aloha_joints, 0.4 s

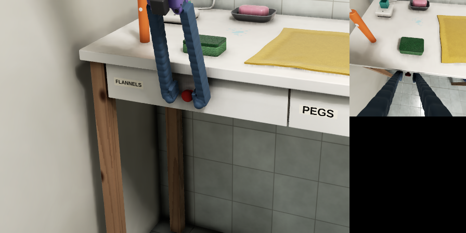R joints -23 58 99 63 11 -83, 782 391 778, 22 27 -94, 71 -70 -4, 50. Torso joints 261. Camera 344 -820 1314, 29 86 -42, 94 -33 -3
[-0.400, 1.013, 1.726, 1.104, 0.184, -1.454, 0.27, 0.261]

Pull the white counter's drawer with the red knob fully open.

[-0.399, 1.013, 1.725, 1.113, 0.187, -1.463, 0.06, 0.261]
